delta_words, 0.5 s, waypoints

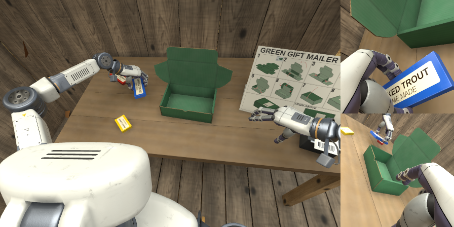R 273 551 326, -30 91 29, -66 -42 63, 96, tips 15 -10 124, 24 103 125, 6 103 125, -10 40 66, -22 40 59. L -228 638 674, 3 100 5, -93 5 -36, 53, tips 15 -11 124, 23 -78 125, 7 -81 125, -10 -42 56, -22 -42 51. Base. Camera 1533, -8 80 60, 100 10 0

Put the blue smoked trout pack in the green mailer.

R near 1t500500500i500499500m500500500r500500500l500500500 L right 35 up 16 near 32 tipaway 4 ccw 34 tipright 4 close 15t501486499i500507499m500507499r500500500l500500500
